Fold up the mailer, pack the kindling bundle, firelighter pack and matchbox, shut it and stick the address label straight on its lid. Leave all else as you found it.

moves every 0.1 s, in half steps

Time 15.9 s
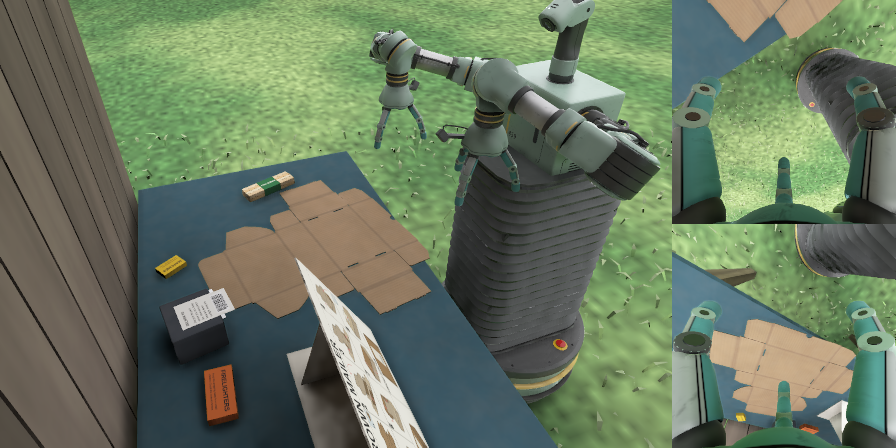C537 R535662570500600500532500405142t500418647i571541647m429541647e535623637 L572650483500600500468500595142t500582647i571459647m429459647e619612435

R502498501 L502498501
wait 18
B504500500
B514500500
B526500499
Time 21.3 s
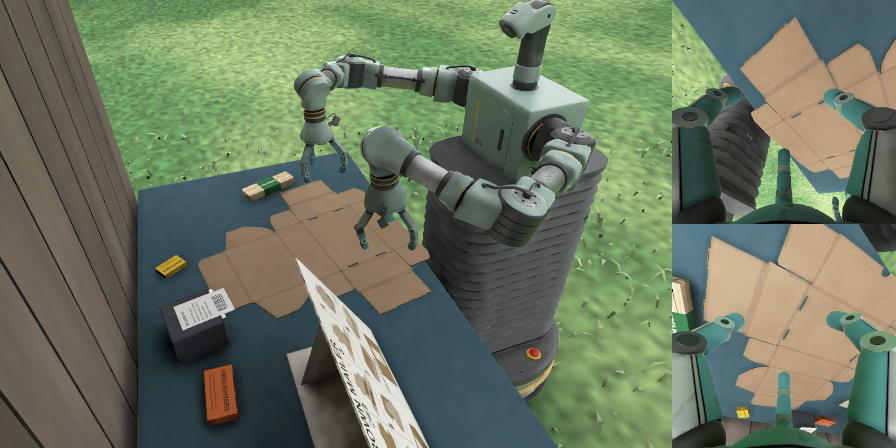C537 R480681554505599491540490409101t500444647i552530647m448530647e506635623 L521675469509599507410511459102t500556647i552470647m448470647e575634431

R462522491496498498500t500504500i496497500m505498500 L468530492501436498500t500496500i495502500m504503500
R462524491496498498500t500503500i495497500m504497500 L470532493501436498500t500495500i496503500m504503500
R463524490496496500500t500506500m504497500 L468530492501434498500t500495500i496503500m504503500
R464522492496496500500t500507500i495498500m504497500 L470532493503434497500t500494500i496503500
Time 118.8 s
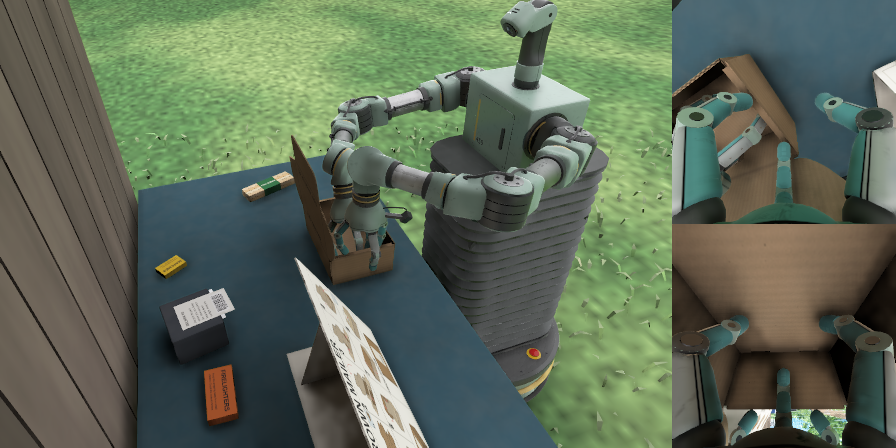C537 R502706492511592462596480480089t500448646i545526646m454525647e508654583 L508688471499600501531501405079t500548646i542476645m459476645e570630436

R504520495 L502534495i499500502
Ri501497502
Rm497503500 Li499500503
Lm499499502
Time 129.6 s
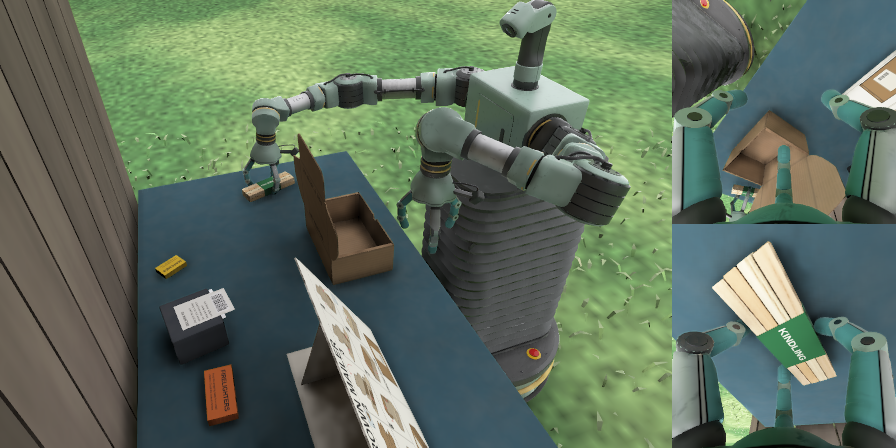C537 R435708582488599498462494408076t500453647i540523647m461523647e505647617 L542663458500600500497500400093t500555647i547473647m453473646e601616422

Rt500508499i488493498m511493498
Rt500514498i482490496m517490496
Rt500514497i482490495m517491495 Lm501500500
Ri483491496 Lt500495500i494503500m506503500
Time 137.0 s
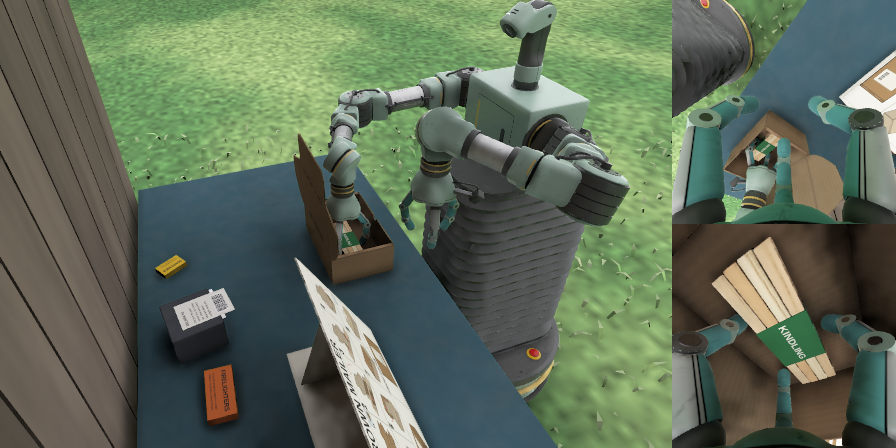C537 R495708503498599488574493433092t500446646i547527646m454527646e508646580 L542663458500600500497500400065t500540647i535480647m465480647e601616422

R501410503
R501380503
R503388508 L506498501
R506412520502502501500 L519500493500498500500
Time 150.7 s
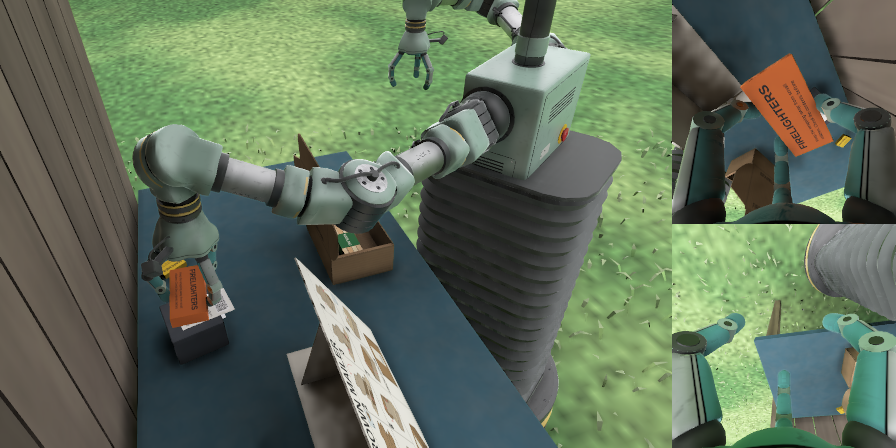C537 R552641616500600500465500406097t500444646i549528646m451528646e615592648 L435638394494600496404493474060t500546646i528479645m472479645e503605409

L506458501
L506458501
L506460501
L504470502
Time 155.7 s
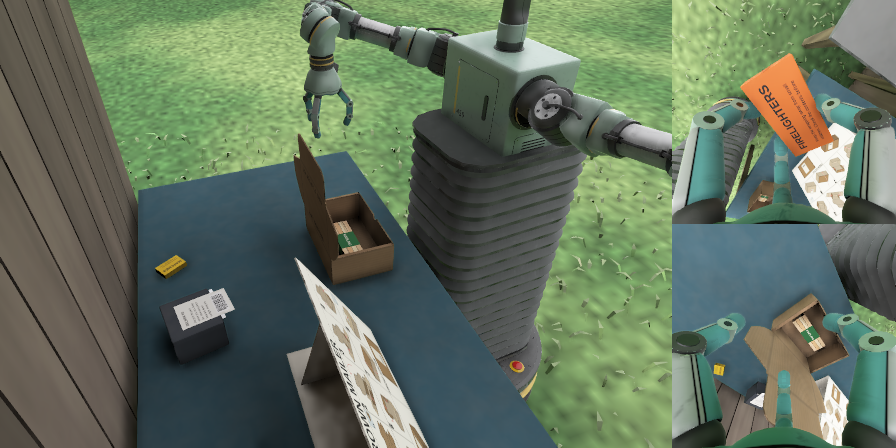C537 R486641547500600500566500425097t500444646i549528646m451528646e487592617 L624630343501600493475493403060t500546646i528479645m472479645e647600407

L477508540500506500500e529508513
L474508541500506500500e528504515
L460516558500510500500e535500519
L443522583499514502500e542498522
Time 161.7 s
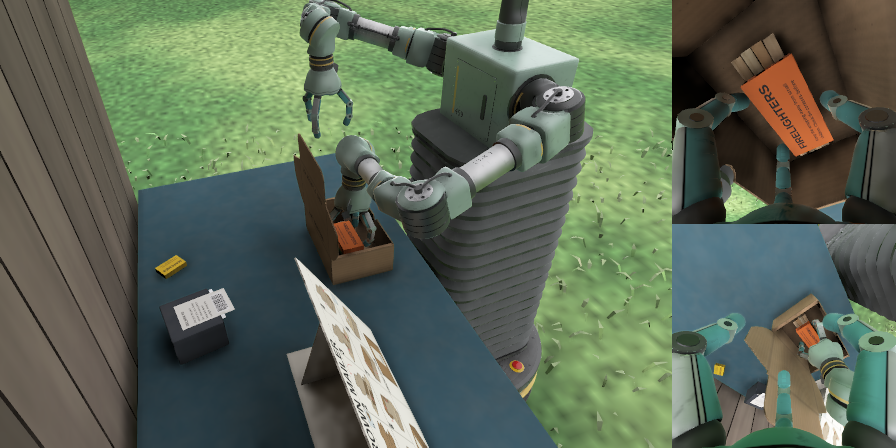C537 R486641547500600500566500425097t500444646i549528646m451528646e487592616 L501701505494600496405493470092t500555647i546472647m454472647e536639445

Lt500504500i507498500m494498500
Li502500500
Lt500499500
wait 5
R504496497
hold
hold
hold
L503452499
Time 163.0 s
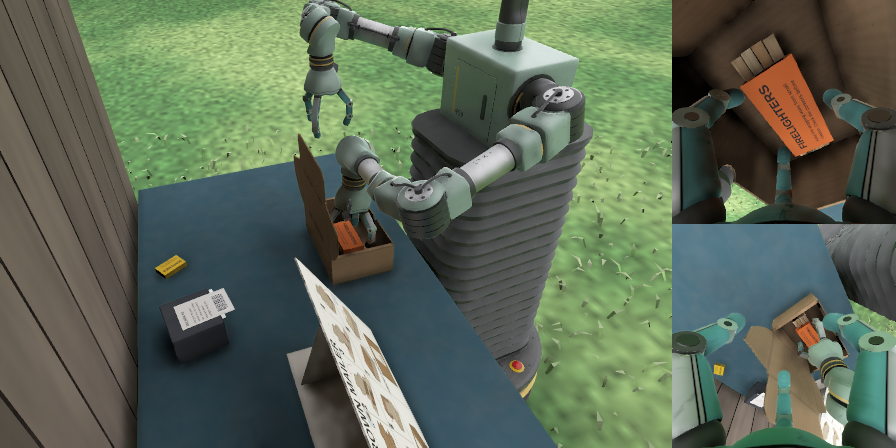C537 R486641547500600500566500425097t500444646i549528646m451528646e487592616 L501701505494600496405493470098t500557647i550471646m450471647e536639445

L504410497500498500500
L509392491500492500500
L523408478501484498500
L541430456503468499500
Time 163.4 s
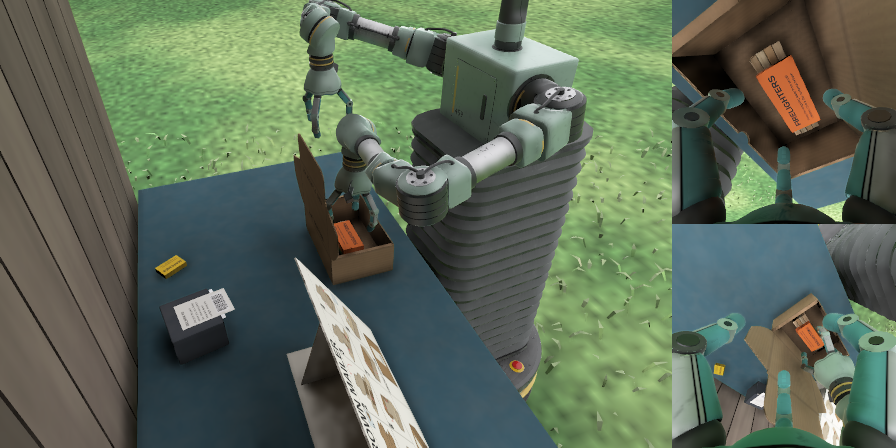C537 R486641547500600500566500425097t500444646i549528646m451528646e487592616 L502686504494600496406493465098t500557647i550471646m450471647e535629443

L557448435503452499500
L568458423503440499500
L571462417504436497500
L573462417504436497500
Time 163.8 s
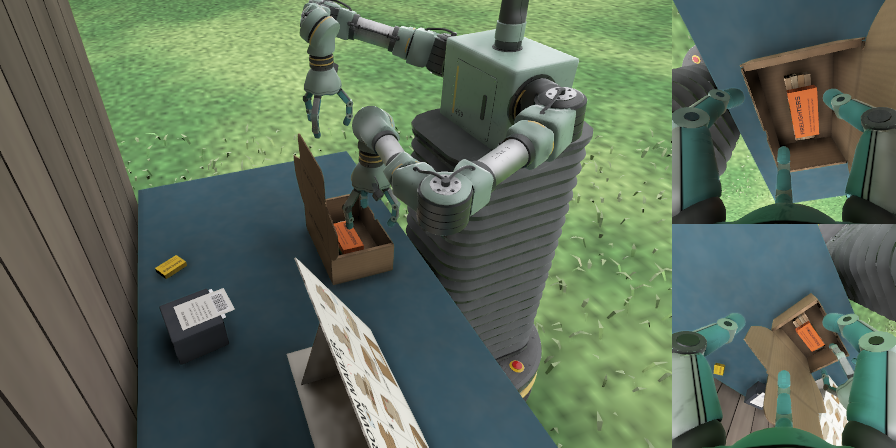C537 R486641547500600500566500425097t500444646i549528646m451528646e487592616 L512678493495600496420494440098t500557647i550471646m450471647e544626430

L573464417504436497500
L573462417504436497500
L573462417504434497500
L573462417504434497500
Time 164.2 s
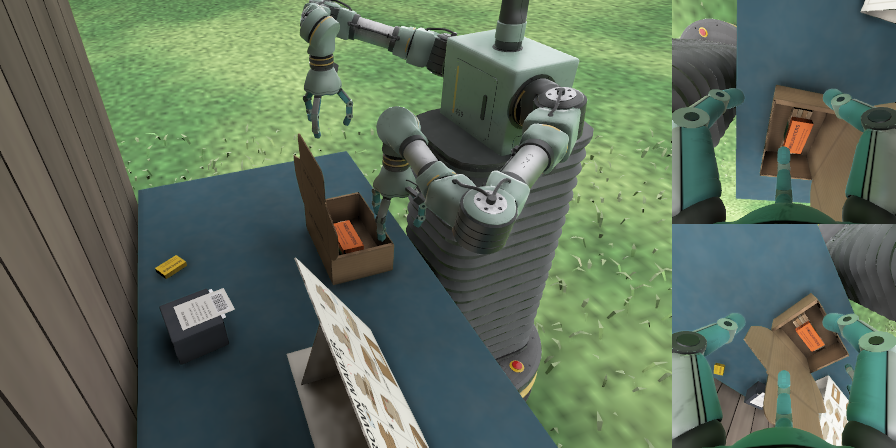C537 R486641547500600500566500425097t500444646i549528646m451528646e487592616 L526671476498600498455497411098t500557647i550471646m450471647e559626416

L572464418504436497500e597500440
L572464418503436499500e600498448
L570464424501440498500
L549474449501458498500
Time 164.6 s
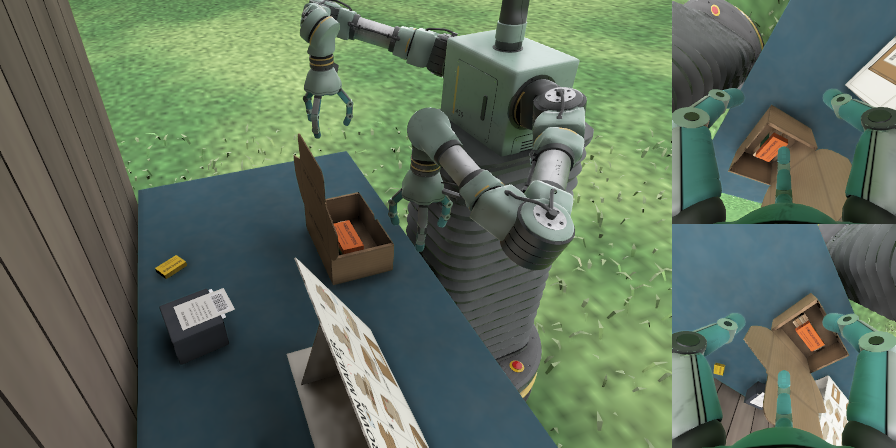C537 R486641546500600500566500425097t500444646i549528646m451528646e487592616 L539664461499600500494500400098t500557647i550471646m450471647e578625406

L524486476
hold
hold
hold
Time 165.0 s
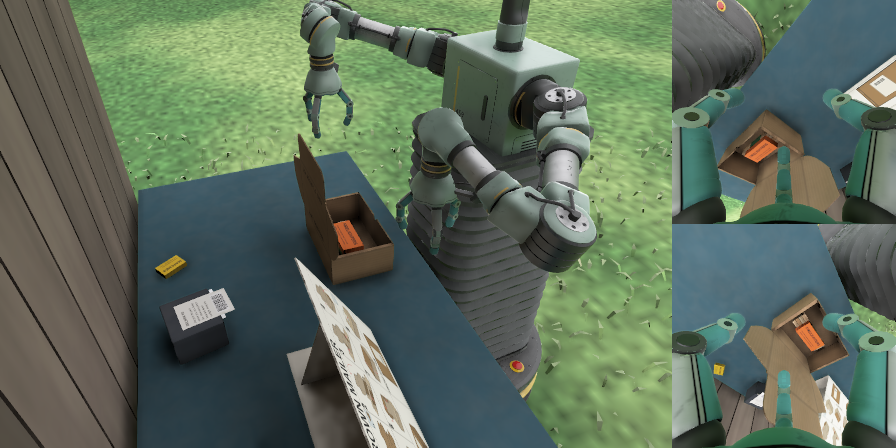C537 R486641546500600500566500425097t500444646i549528646m451528646e487592616 L542663458500600500503500400098t500557647i550471646m450471647e582624404

hold
L504498502
hold
R503498504 L504498502
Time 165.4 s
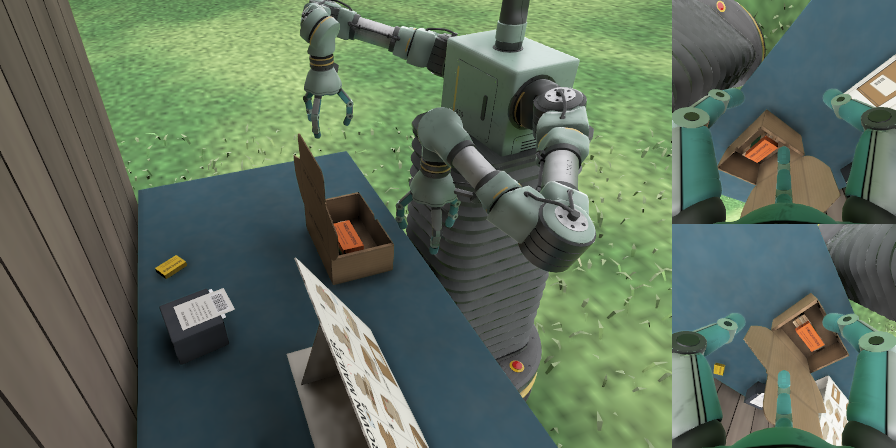C537 R486641546500600500566500425097t500444646i549528646m451528646e487592616 L542663458500600500503500400098t500557647i550471646m450471647e582624404

R503498504 L503498504
hold
hold
hold
hold
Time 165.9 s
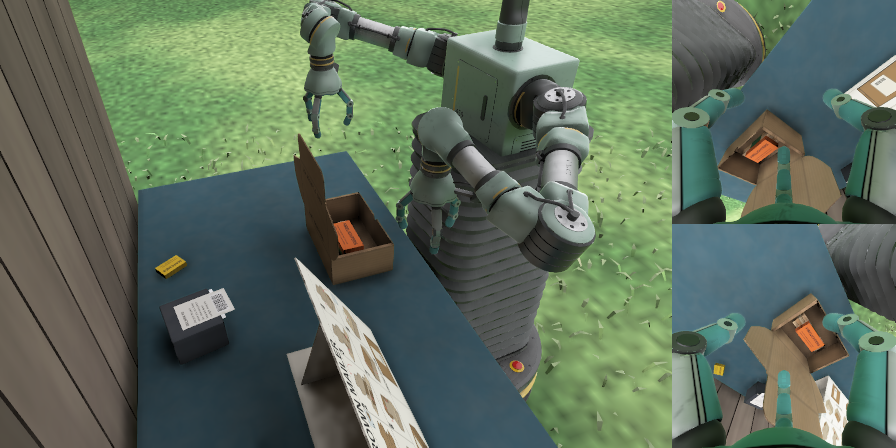C537 R486641547500600500566500425097t500444646i549528646m451528646e487592616 L542663458500600500503500400098t500557647i550471646m450471647e582625404

L502498501 B500499504
B499497511
B498494519
B497492527
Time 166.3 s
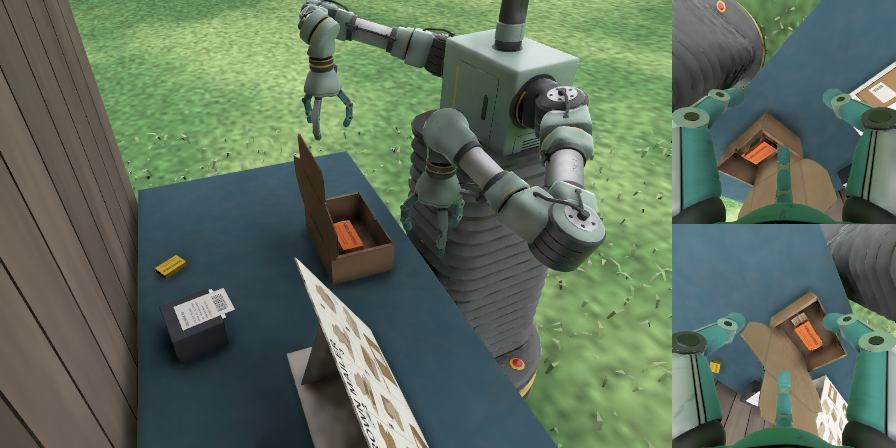C537 R486641543500600500569500428097t500444646i549528646m451528646e485592614 L545663457500600500507500400098t500557647i550471646m450471647e586625405

B496490535
B495488542
B494486549
B494485555
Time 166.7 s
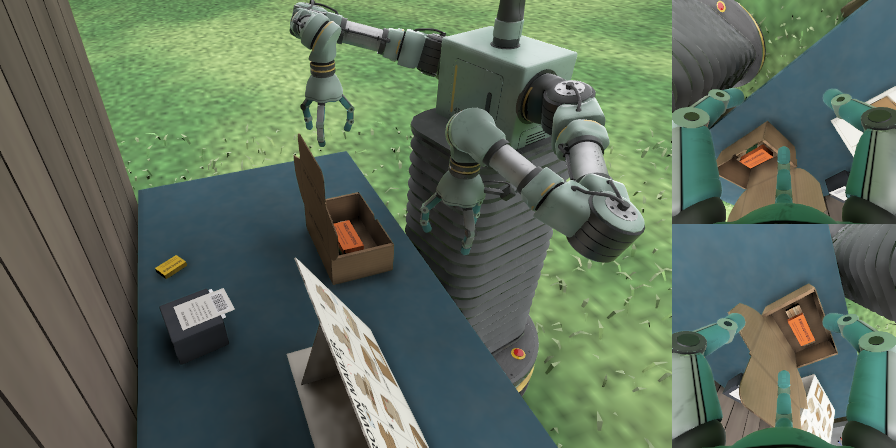C537 R487641536500600500577500436097t500444646i549528646m451528646e477592605 L556663456500600500518500402098t500557647i550471646m450471647e603625410

B494483561
B494481566
B493479571
B492478575
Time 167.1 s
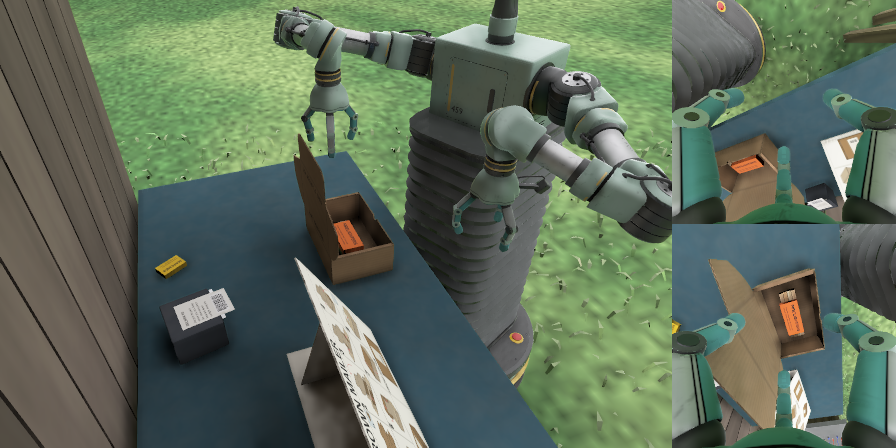C537 R491641520500600500589500455097t500444646i549528646m451528646e467592588 L575663458500600500540500408098t500557647i550471646m450471647e629625421

B492478578
B492477580
B492476582
B492476583
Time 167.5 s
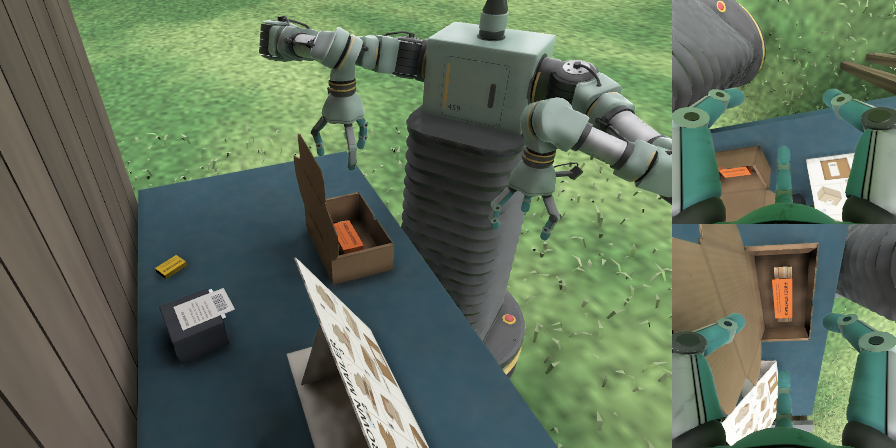C537 R499641504500600500598500478097t500444646i549528646m451528646e460592565 L596663465500600500561500421098t500557647i550471646m450471647e657625442

B492476584
B492476583
B492477582
B492477579
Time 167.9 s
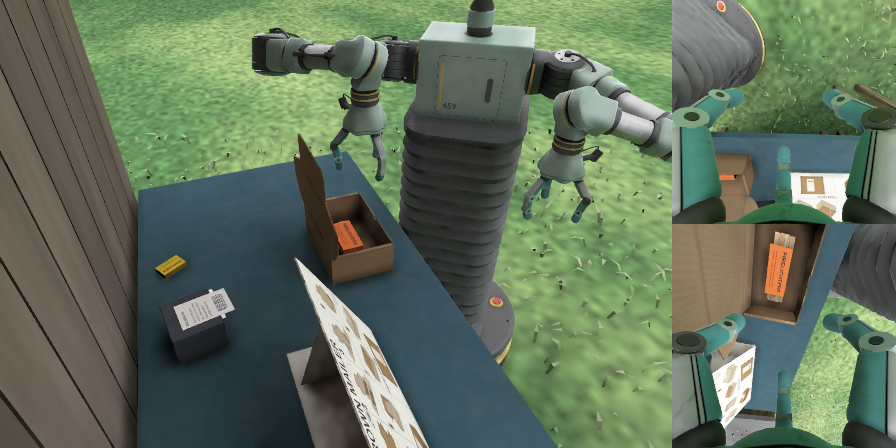C537 R511641491500600500600500503097t500444646i549528646m451528646e458592539 L615663477500600500578500438098t500557647i550471646m450471647e679625470

B492478576
B493479573
B493480569
B494482564
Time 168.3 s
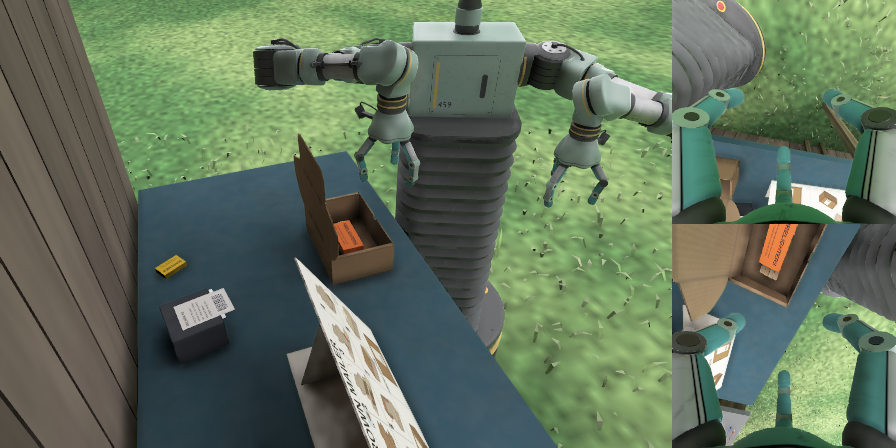C537 R524641482500600500597500524097t500444646i549528646m451528646e462592517 L628663491500600500590500456098t500557647i550471646m450471647e693625498

B494484558
B495485552
B495487545
B496489538
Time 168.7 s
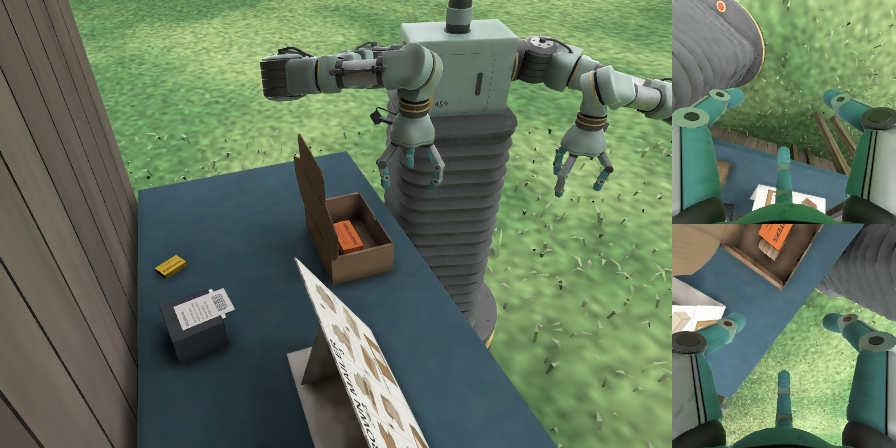C537 R533641478500600500593500537097t500444646i549528646m451528646e467592502 L635663501500600500595500469098t500557647i550471646m450471647e699625521

B496491531
B497493524
B498496515
B499498507
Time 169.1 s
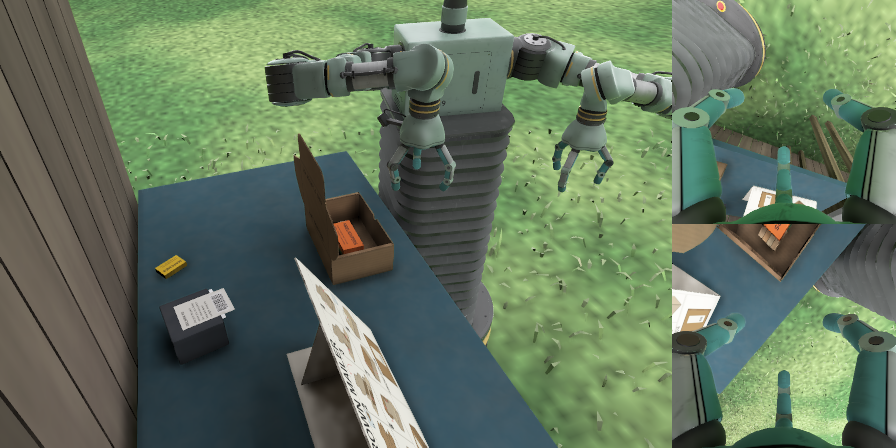C537 R538641476500600500590500544097t500444646i549528646m451528646e471592496 L638663507500600500597500476098t500557647i550471646m450471647e700625531

hold
hold
hold
hold
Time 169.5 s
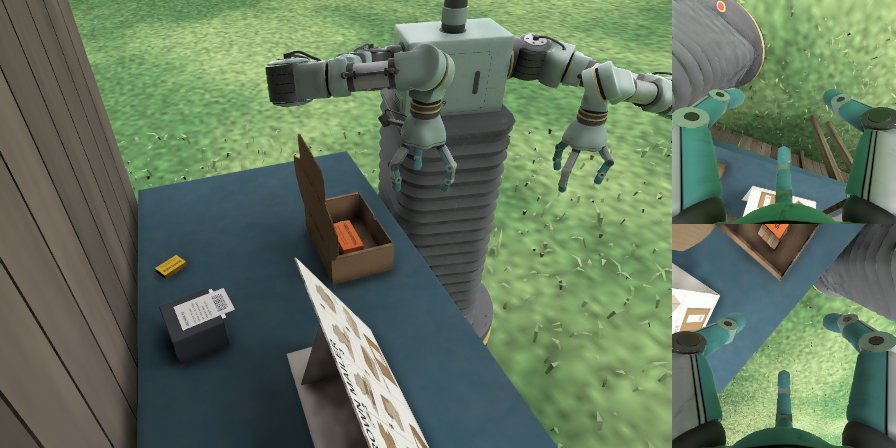C537 R538641476500600500590500544097t500444646i549528646m451528646e471592496 L638663507500600500597500477098t500557647i550471646m450471647e700625532

R457480507500490500500
R416464510502480500500
R387452511502474502500
R380452514502472502500t500502500i498499500m502499500
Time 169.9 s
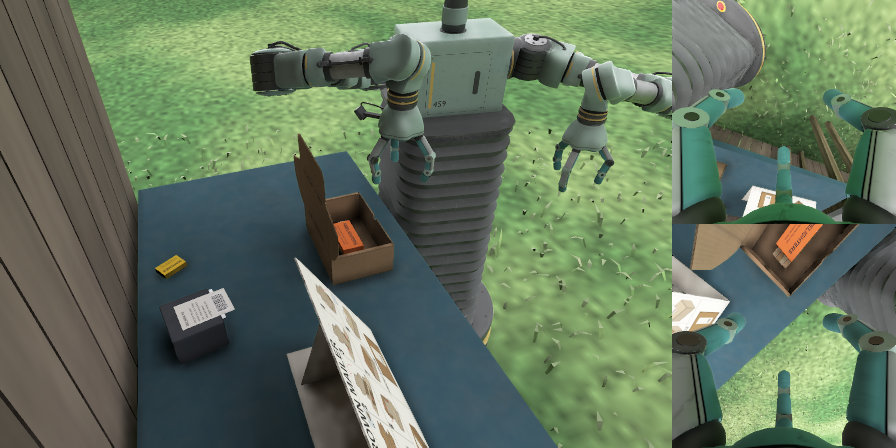C537 R524635477499600501584500555097t500444646i549528646m451528646e462589503 L638663507500600500597500477098t500557647i550471646m450471647e700625532

R378458514502472502500t500501500i499499500
R378464512502472502500
R378472512502472502500
R378478512502470502500
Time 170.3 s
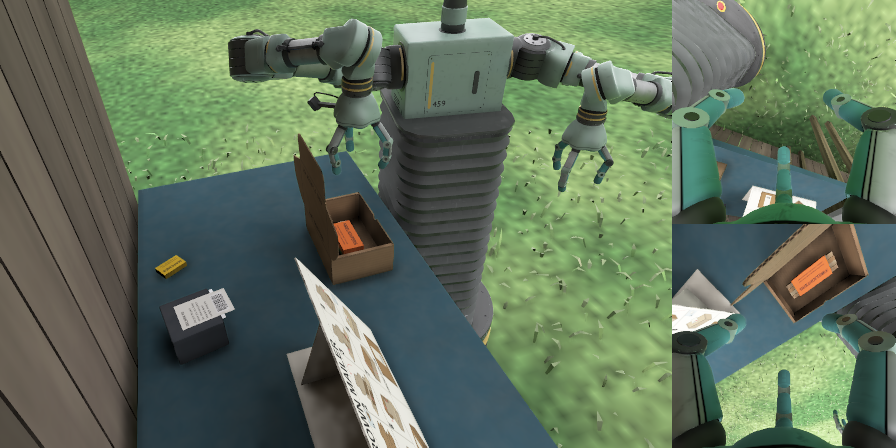C537 R501629479498600501573500568095t500445646i548527646m452528646e449587517 L638663507500600500597500477098t500557647i550471646m450471647e700625532

R376486513501470504500
R375492511499470504500t500502500i498499500m501499500
R374496513499472504500t500505500i492496500m508496500
R374498513499472504500t500502500i498499500m501499500
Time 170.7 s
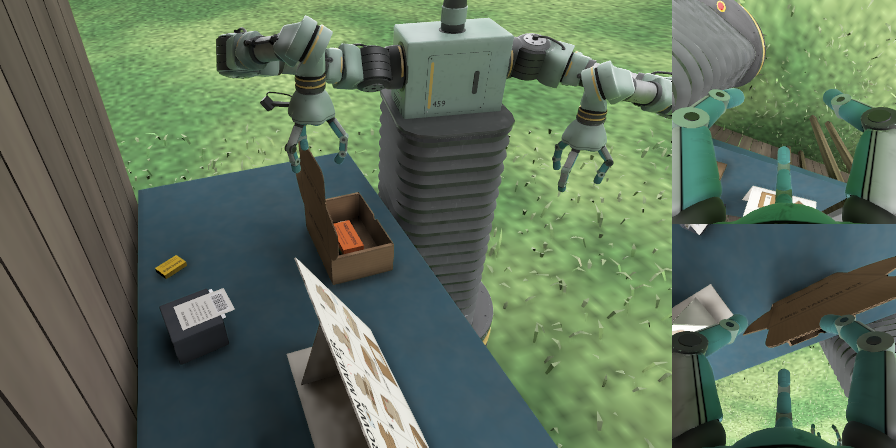C537 R478628481497600501559501580087t500447646i544526646m456526646e439589531 L638663507500600500597500477098t500557647i550471646m450471647e700625532

R376498513501472504500t500506500i491495500m509495500
R377498511501470504500t500499500i503501500m497501500
R377496511501470504500
R376496513499470504500t500499500i503502500m497502500
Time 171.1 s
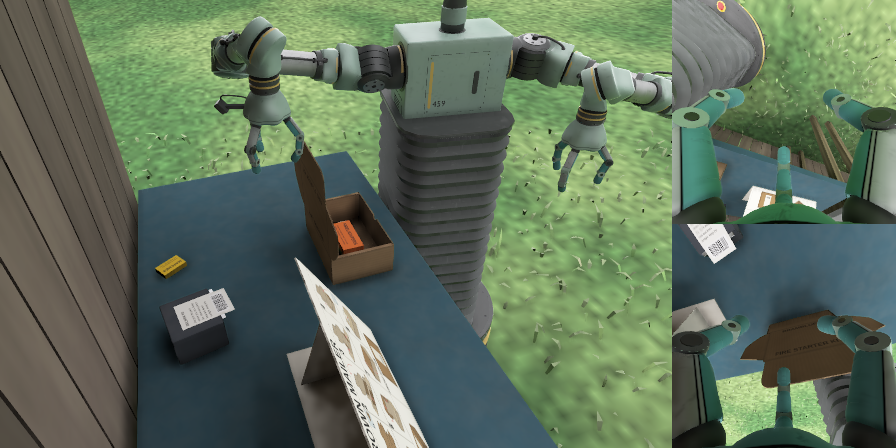C537 R455628483495600501544501590088t500448646i545525646m455525646e433594542 L638663507500600500597500477098t500557647i550471646m450471647e700625532

R376496513499472504500
R376498513501472504500
R376496513501472504500e492518519
R376496513501470504500
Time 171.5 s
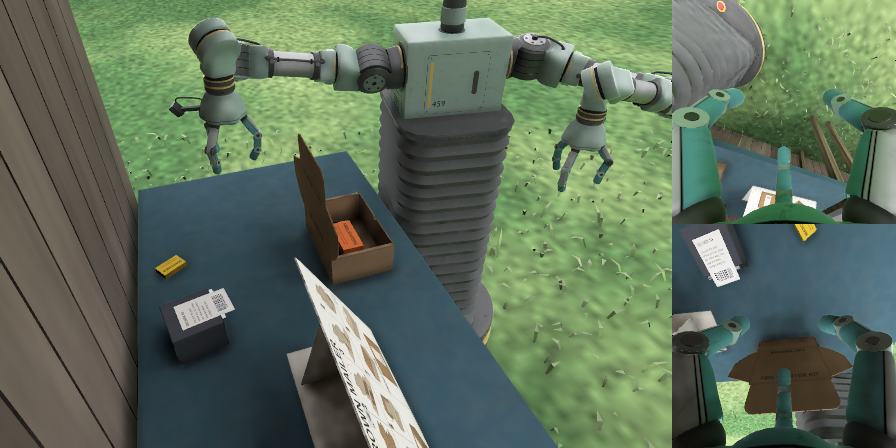C537 R432628485494600500528502596087t500449646i545526646m455526646e430598548 L638663507500600500597500477098t500557647i550471646m450471647e700625532

R376496513499470504500
R376500513499470506500
R378510514499470506500t500505500i493496500m506496500e499510496
R382526512501468506500t500502500i498499500m502499500
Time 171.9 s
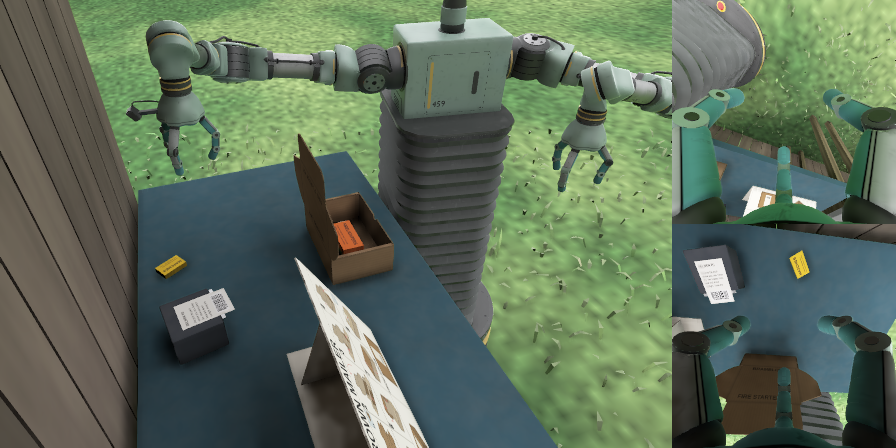C537 R410630486493600498510502600082t500451646i542524646m457525646e430599550 L638663507500600500597500477098t500557647i550471646m450471647e700625532

R397552512501468506500t500507500i492495500m508495500
R411574511499466506500t500501500i499500500m501500500
R430594509499468506500t500504500i495497500m505497500
R445604508497470503500t500499500i502501500m498501500
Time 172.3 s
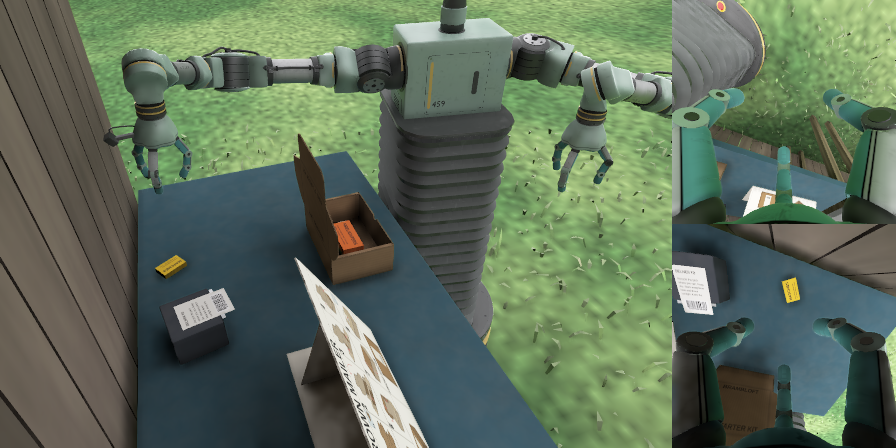C537 R394645488491600497489502599074t500454646i538522646m461523647e429605550 L638663507500600500597500477098t500557647i550471646m450471647e700625532

R456610506497470503500
R460614505497472503500
R462616506497472503500
R464608506497474503500
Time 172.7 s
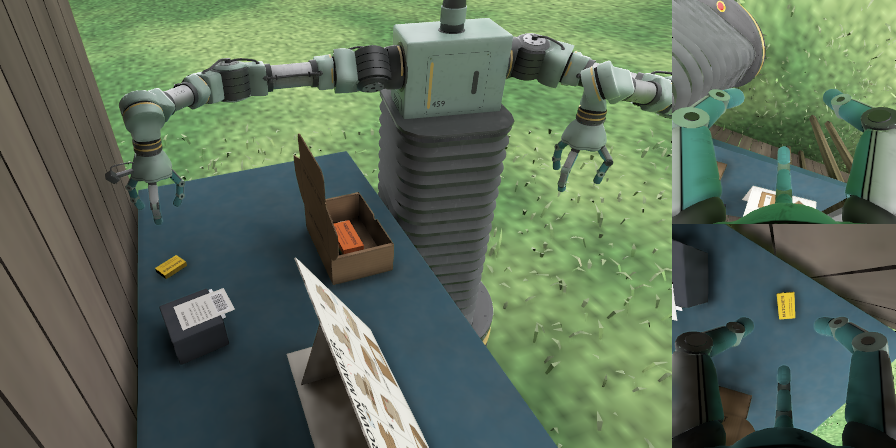C537 R386666488490599495471502596078t500453646i540523646m459524647e428612552 L638663507500600500597500477098t500557647i550471646m450471647e700625532

R476572507498482502500
hold
R500502502
R502494502500500502500
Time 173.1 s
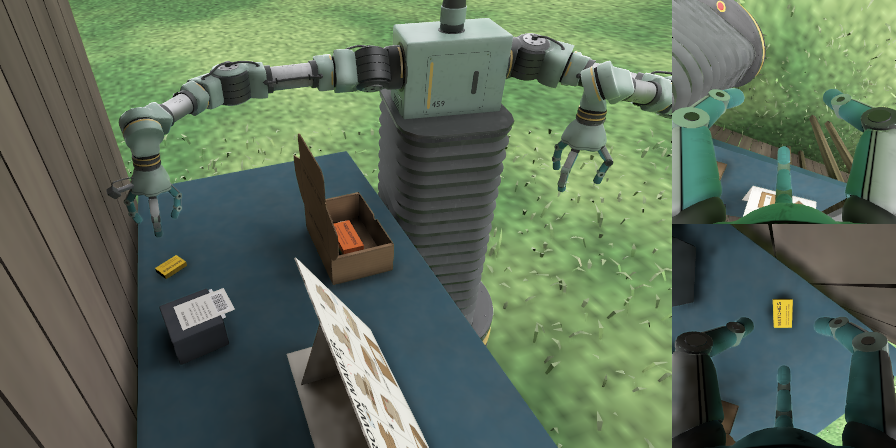C537 R383673488490599493466503594078t500453646i541523646m459524646e428613551 L638663507500600500597500477098t500557647i550471646m450471647e700625532

hold
hold
R503496503
L502498500
hold
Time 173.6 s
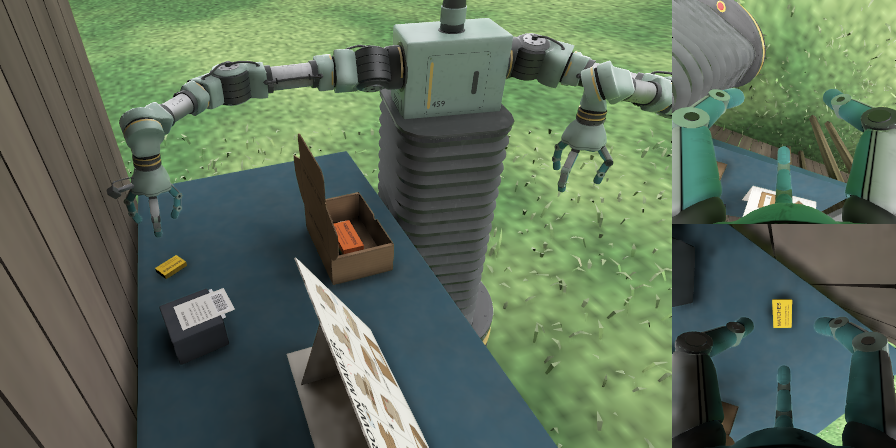C537 R383673488490599494466502594078t500453646i541523646m459524646e428613551 L638663507500600500597500477098t500557647i550471646m450471647e700625532

L504498501
hold
hold
hold
R501536504500500498500
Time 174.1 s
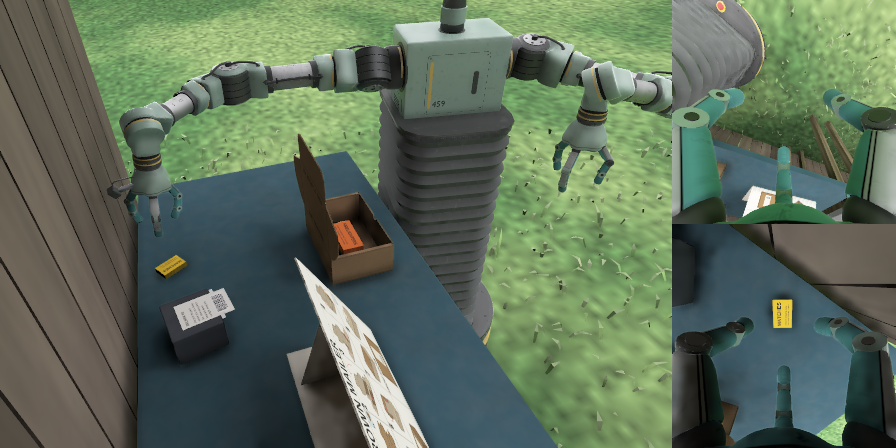C537 R383673488490599494466503594078t500453646i541523646m459524646e428613551 L638663507500600500597500477098t500557647i550471646m450471647e700625532

R503574507501500496500
R502602509503500497500e507514471 Le498500500
R503600507503502497500e510520465 Le498500500
R501570506
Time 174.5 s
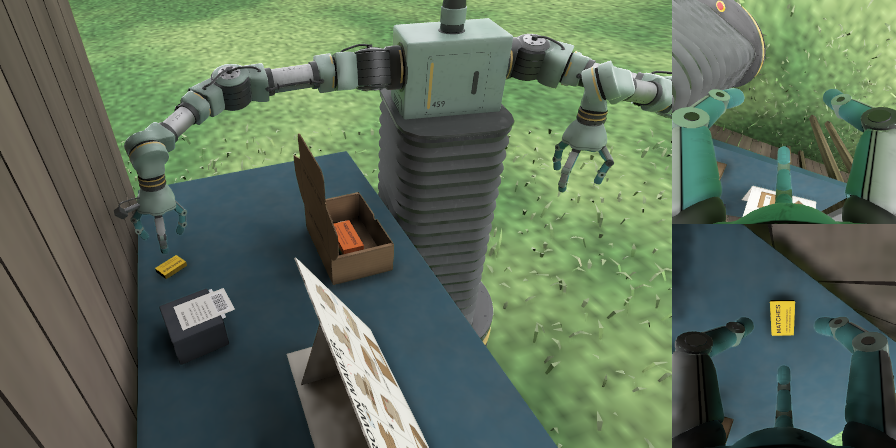C537 R383689489492600495466502594078t500453646i541523646m459524646e429615547 L638663507500600500597500477098t500557647i550471646m450471647e700625532

hold
R503504505
hold
hold
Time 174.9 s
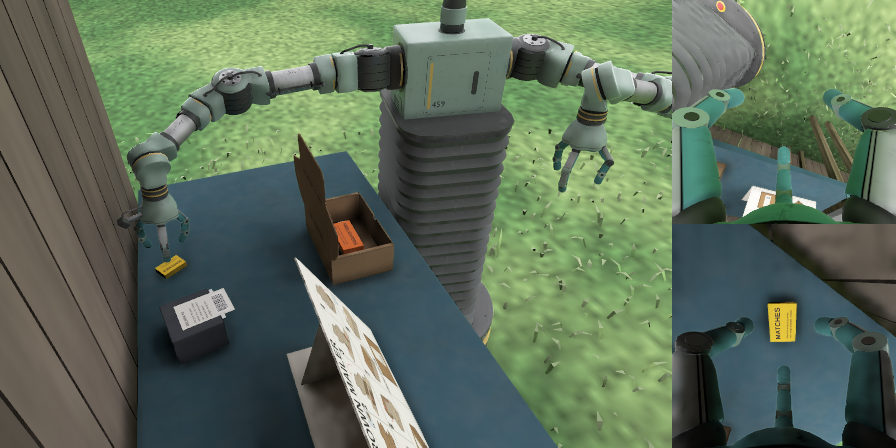C537 R383694489492600496467502594078t500453646i541523646m459524646e430616546 L638663507500600500597500477098t500557647i550471646m450471647e700624532

hold
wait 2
R504496501
hold
hold
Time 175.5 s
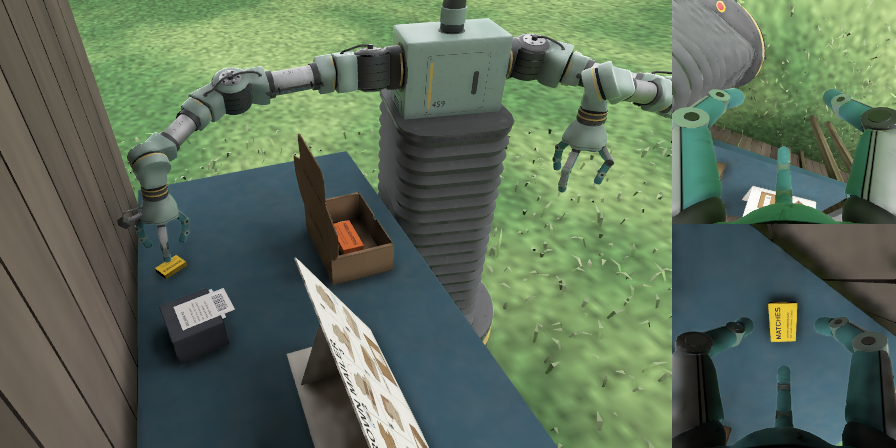C537 R384694489492600496467502594078t500453646i541523646m459524646e430616546 L638663507500600500597500477098t500557647i550471646m450471647e700624532

hold
R502532502
R502566502500502500500
R502580502
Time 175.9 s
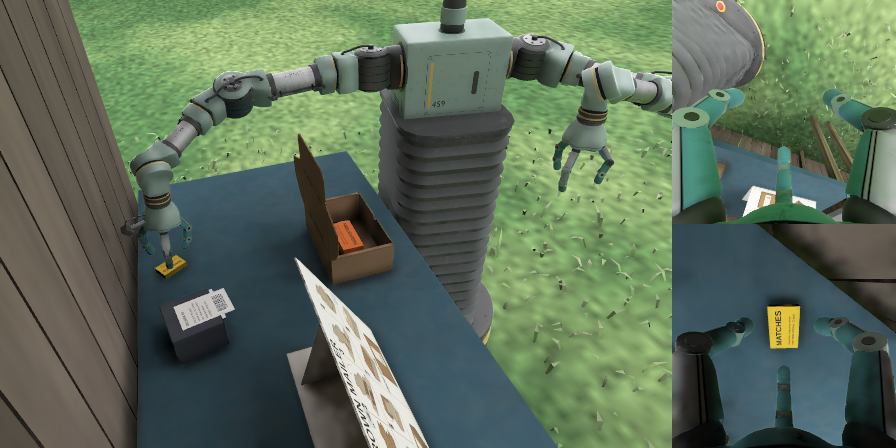C537 R384701489493600496467501594078t500453646i541523646m459524646e430617543 L638663507500600500597500477098t500557647i550471646m450471647e700624532

R502568502
R502540502
hold
hold
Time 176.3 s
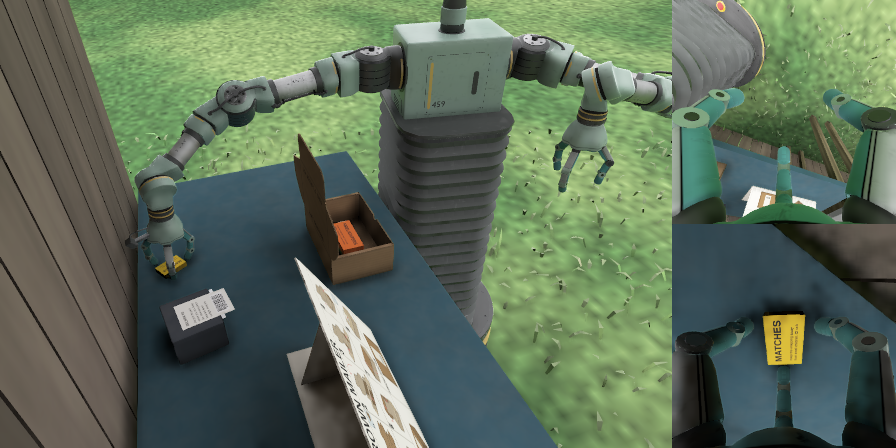C537 R384708489493600496468501595078t500453646i541523646m459523646e432621539 L638663507500600500597500477098t500557647i550471646m450471647e700624532

Rt500504500i496498500m504498500
Rt500512500i490494500m510494500
Rt500512500i490494500
Rt500504500i497498500m503498500
